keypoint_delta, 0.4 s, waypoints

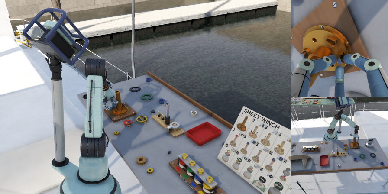R -266 888 1486, 23 97 11, -86 15 49, 17, tips 0 -15 146, 15 9 147, -14 8 146. Base. Camera 941, -2 49 87, 100 5 0

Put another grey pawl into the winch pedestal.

R491483498522497485477505511t500479501i508505500m491505500 B500500500
